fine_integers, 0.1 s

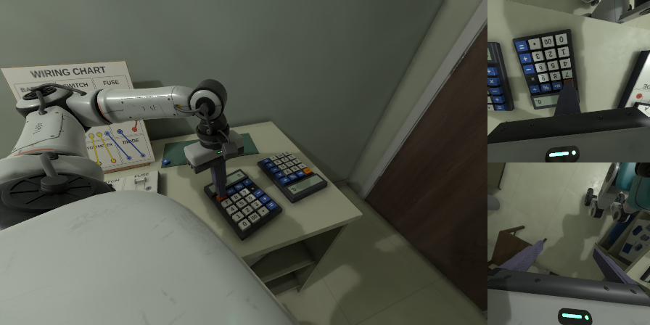R 300 -410 325, 0 0 -100, 0 100 0, 128. L 296 355 53, 0 0 -100, -100 8 0, 0. Base. Head 49 40. Camera 126 64 435, 51 57 -64, 75 -66 0
30036,-40988,32506,1,31415,4,12800,29635,35510,5270,-21315,23065,6,0,0,0,0,8492,6990

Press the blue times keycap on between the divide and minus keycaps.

30031,-40993,32487,3,31413,7,12800,29662,35697,5516,-21364,23017,8,0,-15,1,-2,8490,6991
